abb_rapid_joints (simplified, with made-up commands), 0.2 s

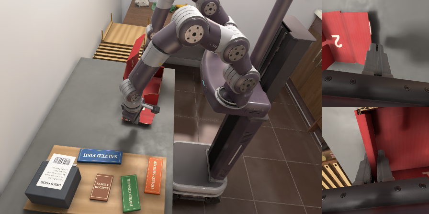R joints -8 47 -8 126 -4 16 17, 406 -141 919, 0 -2 -100, 8 100 -2, 13. L joints 16 36 20 96 22 38 -56, 432 243 934, -7 -26 -96, 36 90 -27, 2. Torso joints 760. Base. Camera 376 850 1636, -5 -71 -71, -99 -5 11
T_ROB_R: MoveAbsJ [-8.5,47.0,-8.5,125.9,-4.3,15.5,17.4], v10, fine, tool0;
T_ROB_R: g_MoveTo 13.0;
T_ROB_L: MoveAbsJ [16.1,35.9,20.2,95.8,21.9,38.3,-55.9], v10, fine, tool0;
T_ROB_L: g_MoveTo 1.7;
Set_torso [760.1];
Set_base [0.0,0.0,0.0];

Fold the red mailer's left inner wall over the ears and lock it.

T_ROB_R: MoveAbsJ [-9.0,48.2,-8.4,124.9,-6.5,16.2,20.0], v30, fine, tool0;
T_ROB_R: g_MoveTo 7.2;
T_ROB_L: MoveAbsJ [18.0,39.3,21.5,94.3,27.7,35.9,-49.2], v150, fine, tool0;
T_ROB_L: g_MoveTo 5.8;
